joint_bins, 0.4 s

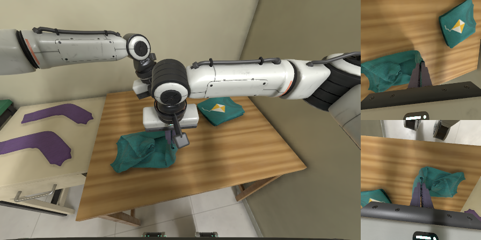R joints 91 11 -89 106 80 -89 88, 399 31 156, 19 5 -98, -13 99 2, 4. L joints 102 23 -107 81 114 -67 -121, 522 45 156, -1 -28 -96, 14 -95 28, 5. Torso joints 337. Base. Head 0 49. Camera 148 0 543, 66 0 -75, 0 -100 0

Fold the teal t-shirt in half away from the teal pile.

128 96 132 102 128 130 132 0 134 169 124 154 131 130 111 13 126 128 128 128 128 128
